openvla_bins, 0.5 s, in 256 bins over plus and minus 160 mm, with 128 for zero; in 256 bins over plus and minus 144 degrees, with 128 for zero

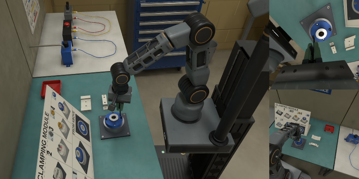R -65 74 1030, -4 73 69, -99 -10 5, 5. Base. Camera 903, 4 -73 -68

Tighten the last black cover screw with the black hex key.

117 127 124 130 90 92 0 128 128 128
